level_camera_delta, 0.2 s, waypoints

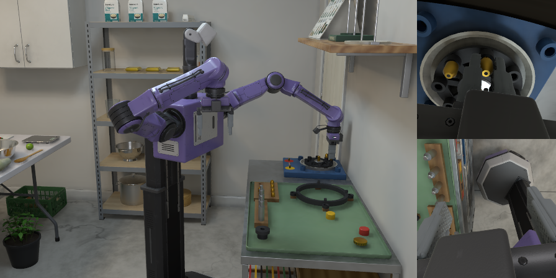R 22 346 1432, 0 100 0, -100 0 -9, 94. L 618 620 2035, 0 100 -1, -12 -1 -99, 16. Base. Camera 705, 0 25 97, 100 0 0

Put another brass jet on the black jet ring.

R501500500 L500508501500500500485 B500500500
